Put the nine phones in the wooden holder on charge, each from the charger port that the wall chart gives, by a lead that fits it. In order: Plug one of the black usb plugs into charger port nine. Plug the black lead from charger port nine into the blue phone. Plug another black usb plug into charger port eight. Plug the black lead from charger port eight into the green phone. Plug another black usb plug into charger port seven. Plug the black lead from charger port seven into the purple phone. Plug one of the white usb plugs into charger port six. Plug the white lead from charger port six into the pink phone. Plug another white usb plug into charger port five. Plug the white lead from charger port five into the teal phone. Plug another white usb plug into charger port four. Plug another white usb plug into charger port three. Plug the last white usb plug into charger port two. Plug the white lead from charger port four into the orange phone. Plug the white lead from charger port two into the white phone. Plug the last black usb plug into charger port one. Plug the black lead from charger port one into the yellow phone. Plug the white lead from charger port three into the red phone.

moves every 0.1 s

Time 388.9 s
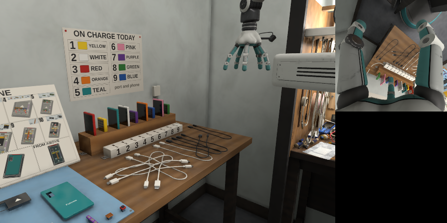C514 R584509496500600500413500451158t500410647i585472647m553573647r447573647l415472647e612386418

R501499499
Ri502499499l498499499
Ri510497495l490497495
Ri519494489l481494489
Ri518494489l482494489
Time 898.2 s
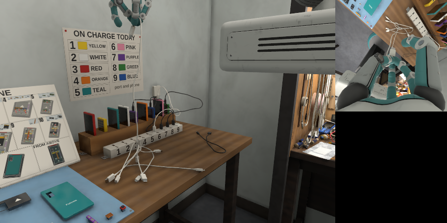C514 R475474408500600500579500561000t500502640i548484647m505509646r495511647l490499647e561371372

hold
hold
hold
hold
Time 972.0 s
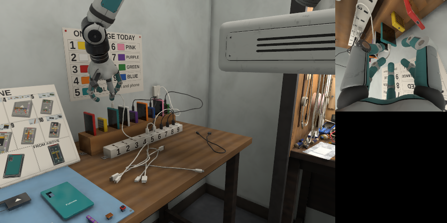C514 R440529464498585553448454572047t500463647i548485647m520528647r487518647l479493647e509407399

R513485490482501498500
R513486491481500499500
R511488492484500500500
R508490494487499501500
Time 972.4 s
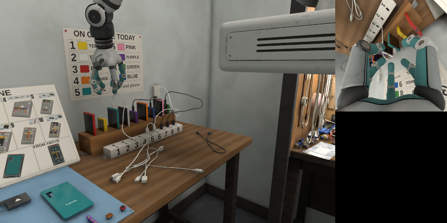C514 R444524459499595530448474581047t500463647i548485647m520528647r487518647l479493647e515401400

R506495497492499501500
R503498499497500501500
hold
hold
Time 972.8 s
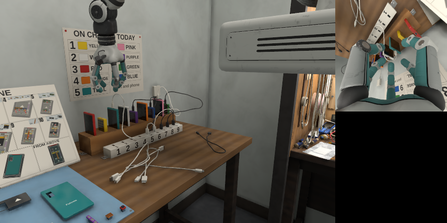C514 R445523458498597524447479582047t500463647i548485647m520528647r487518647l479493647e516400401

R514501487499498499500t500495498i527491501m505506498r502497491l470490507
R527504473498495498500t500498494i565479483m502503494r503496486l411471485
R534506465495489498500t500502490m500500490l412471480
R536510463493483498500t500508488m496495488l436479475
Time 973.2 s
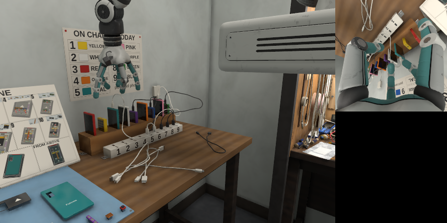C514 R454525449499598520440483578046t500462641i600468640m522530641r490514635l412471646e521395398

R536519466492481497500t500510491m495493491
R535528470491481496500t500509495m494492495
R531537476491483496500m494491499
R526543482492484497500t500504500m494491500
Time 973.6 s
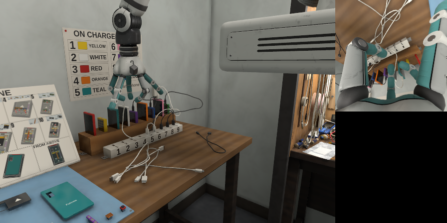C514 R468537435499600508420495560032t500473633i611464631m516521633r490514633l388463629e522393398

R518547489493485499500t500505500i502499498m497496500
R512547495495487500500t500506500m497496499
R507541499497492500500t500505500
R504532500t500505500
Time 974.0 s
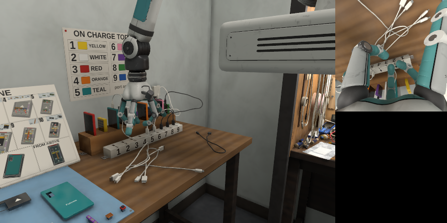C514 R473556432500600500411500545023t500479633i612464630m512516633r490514633l388463629e515404405

R502517500t500502498m498498498r501498498l501501501
Rt500501500m499499500r500501500l499500500
Rt500501500
Rm500500501r499501501
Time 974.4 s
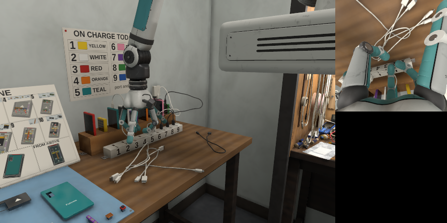C514 R473561432500600500411500545020t500481632i612464630m510514632r490514632l387463629e513407406

hold
hold
hold
R497511492
R493524484
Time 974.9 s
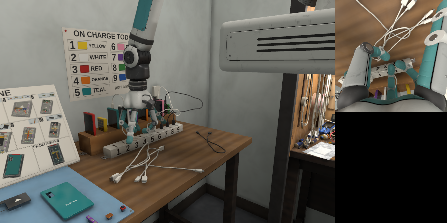C514 R473563431500600500411500545020t500482632i612464630m510514633r489514633l388464630e512409406

R490529480
R491528481
R496526488
R499524496
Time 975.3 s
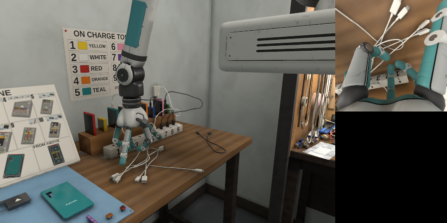C514 R469575423500600500411500545020t500482632i612464630m510514633r489514633l388464630e504418404

R501520500
R501516501
R502511500
R501506500
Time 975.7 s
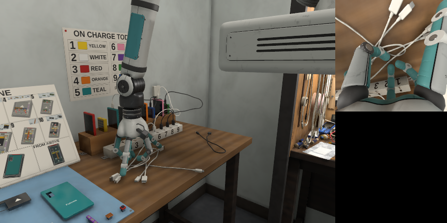C514 R469583423500600500411500545020t500482632i612464630m510514633r489514633l388464630e501425406

hold
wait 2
Rt500503500m498497500r502497500
Rt500505500m497496500r503496500
Rm497496500r503496500
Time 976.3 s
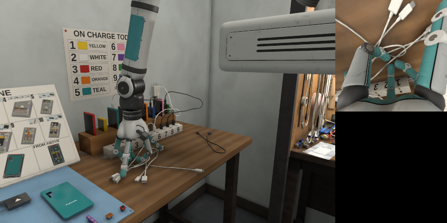C514 R469583423500600500411500545016t500484632i612464630m509513633r490513633l388464630e501425406

Rt500505500m497496500r503496500
Rt500505500m497496500r503496500
Rt500505500m497496500r503496500
Rt500505500m497496499r504496499
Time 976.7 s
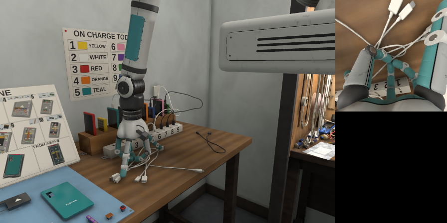C514 R469583423500600500411500545005t500490632i612464630m507508633r493508633l388464630e501425406

Rt500505500m496495500r505495500
Rt500505500m495495501r505495501
Rt500505500m494495500r505495500
Rt500506499m493494498r506494498
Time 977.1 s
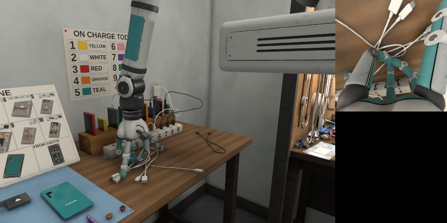C514 R469583423500600500411500545000t500494635i612464630m506505637r494505637l388464630e501425406

Rt500503496m495496496r505496496
Rt500509492i498500501m491492492r509491492l501500501
Rt500515486i496501504m488487486r512487486l504501503
Rt500519482i493502506m486484482r514484482l507502506
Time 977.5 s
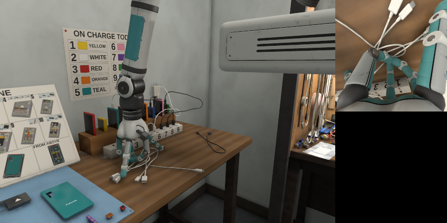C514 R469583423500600500411500545000t500494635i609464632m506504637r494504637l390464631e501425406

Ri494502505l507502506
R502498500i494502505l506502505
R502493500i494502504l506502505
R501486500i495502503
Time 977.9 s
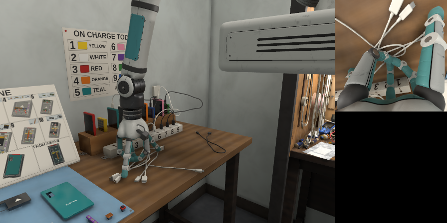C514 R469582423500600500411500545000t500494635i603466638m506503636r494503636l397466638e502424406

R501479500
R500475500i495502503r514485483
R497472502i493502504
R494473503
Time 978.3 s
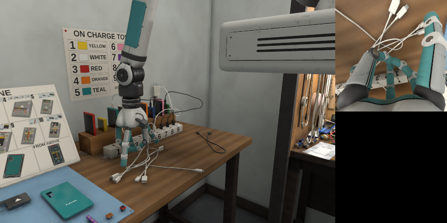C514 R468572424500600500411500545000t500494635i597469641m506503636r494503636l400468640e505416404

R496483502t500510490i497501502m491492491r509492491l498500499
Ri501500499l497499497
Rt500510491i498501501m491493492r509492492l499500499
Rt500508493i494502503m492495494r507495494l504501502
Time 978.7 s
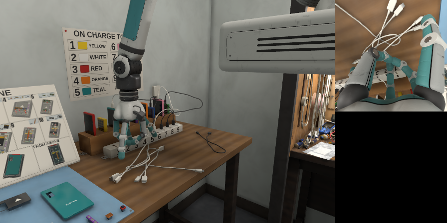C514 R467568424500600500411500545000t500494635i594470643m506503636r494503637l399467639e506414403

Rt500505494i493502503m494497495r506497495l507502504
Rt500502496i495502502m496499497r504499497
Rt500502497i506498497m496500497l501500501
Rt500503497i512496494m495499497l496499497
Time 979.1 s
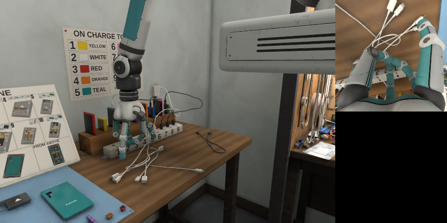C514 R467568424500600500411500545000t500493634i588471646m506504636r494504636l405469643e506414403

Ri512496494r505498497l495498497
Ri508498495m495498497l496499497
R502499502i504499497m496498497r504498497l497499498
R507501507t500499498i505498496m498502498r501502497l495498496
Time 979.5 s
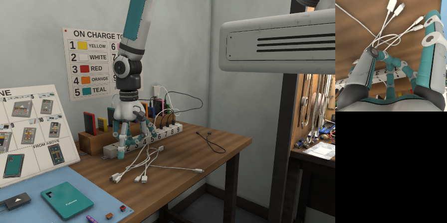C514 R467568424500600500411500545000t500493633i600468639m506504636r494504636l400468639e506414403

R512504511t500492499i509497493m503509499r496509499l490497493
R513505512t500487500i511496492m507513501r494511497l489496491
R511504510i509497493m506511500r495510498l491497492
R506502505t500494500i506498495m503505498l496499496
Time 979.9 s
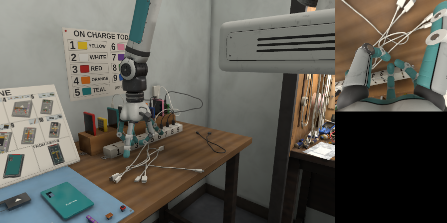C514 R471571429500600500411500545019t500482633i610464631m511514636r489513633l391464632e508415407

Rr499502499
hold
Rt500501500
Rr501500500
Rm499499500r501499500
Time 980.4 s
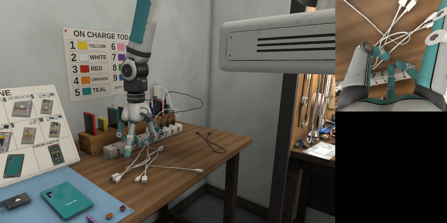C514 R472571429500600500411500545022t500481633i613463629m511515633r489516632l391465633e508415407

R501502500500499500500
R501505500500498500500
R501512500
R502519500
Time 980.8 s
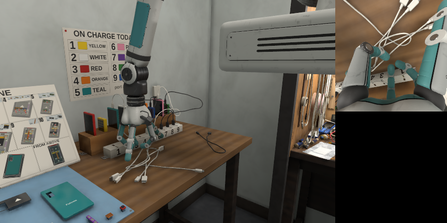C514 R472575429500600500410500543020t500482633i613463629m510514633r489515632l391465633e506417408

R502522500
R501519500
R501513500
R501507500
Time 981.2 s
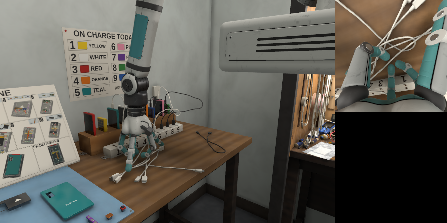C514 R471582429500600500410500543020t500482633i613463629m510514633r489515632l391465633e504424410

R502503500
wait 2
Rm500499500
Rt500504500m498497500r502497500
Rt500505500m497496500r503496500
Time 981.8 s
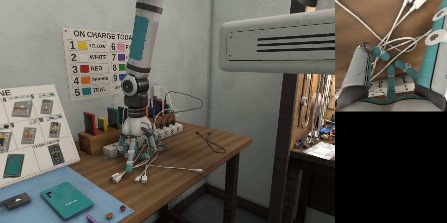C514 R472583429500600500410500543019t500482633i613463629m510514633r490514632l391465633e503425410

Rt500505500m497496500
Rt500505500m497496500r503496500
Rt500505500m497495499r503496500
Rt500505500m497495499r503496500
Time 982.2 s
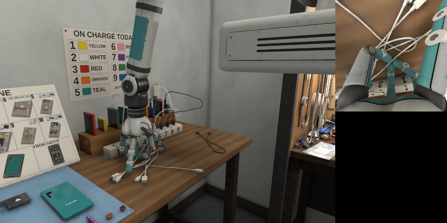C514 R472583429500600500410500543007t500489633i613463629m507509633r493510633l391465633e503425410

Rt500505500m496495500r503496500
Rt500505500m496495501r504495500
Rt500506499m495495500r504495501
Rt500503498m494494498r505494500
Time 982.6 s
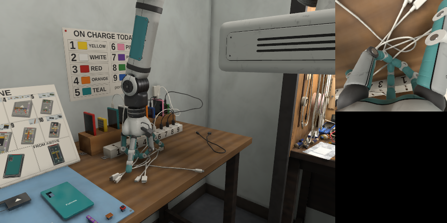C514 R472583429500600500410500543001t500492635i613463629m505506636r494507635l391465633e503425410

Rm497497498r503497498
Rt500510491i498501502m493492492r507492492l498499498
Rt500517485i495502504m489488487r510489487l501500501
Rt500520481i493502506m487485483r513485483l504501503
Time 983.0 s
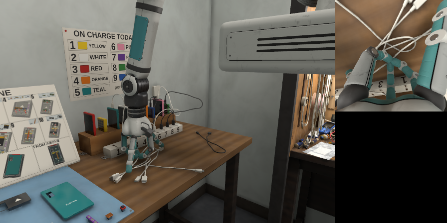C514 R472583429500600500410500543000t500492635i611464631m505504636r495505635l392465633e503425410

Ri494502505r512486484l505502504
Ri494502505l506502505
Ri494502505l506502505
Ri494502504l506502504
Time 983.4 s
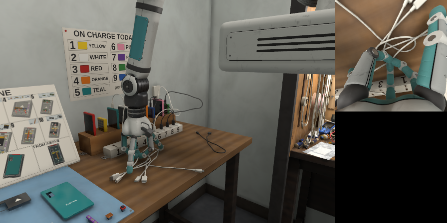C514 R472583429500600500410500543000t500493634i604466637m505504635r494503634l397467638e503425410

Ri494502504l503501502
Ri494502504l502500501
Ri493502504l503501502
hold
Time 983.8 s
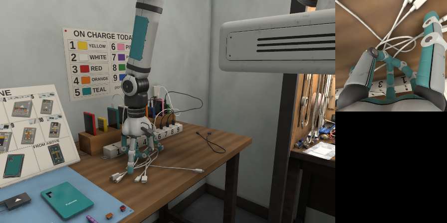C514 R472583429500600500410500543000t500493634i597469641m505504635r494503634l401468641e503425410

hold
Ri496501502
R501497500i496501502
R501492500
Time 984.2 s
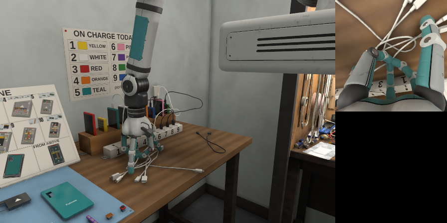C514 R472583429500600500410500543000t500493634i592470644m505504635r494503634l404469642e504425410

R501485500
R502479500i498501501
R500474500
R494470498
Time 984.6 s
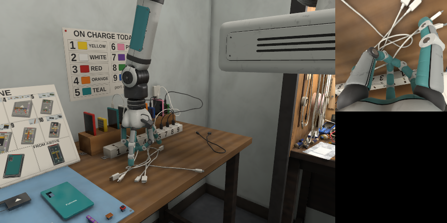C514 R472575429500600500410500543000t500493634i589471645m505504635r494503634l404469642e506418408

R490471497
R494483498
R499494500
hold
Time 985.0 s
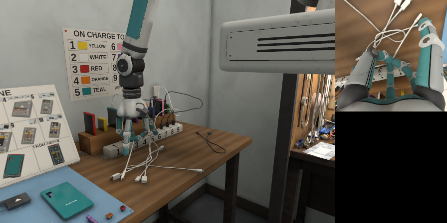C514 R469567428500600500410500543000t500493634i589471645m505504635r494503634l404469642e508413405

R501499500
hold
hold
hold
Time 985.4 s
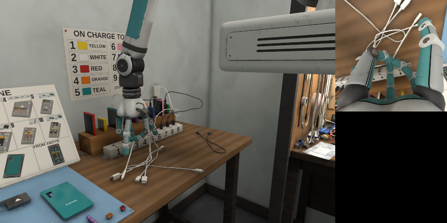C514 R468567428500600500410500543000t500493634i589471645m505504635r494503634l404469642e508413405

hold
hold
hold
hold
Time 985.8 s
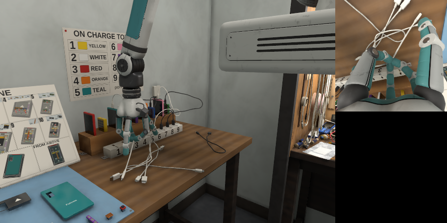C514 R468567428500600500410500543000t500493634i589471645m505504635r494503634l404469642e508413405

hold
hold
hold
hold
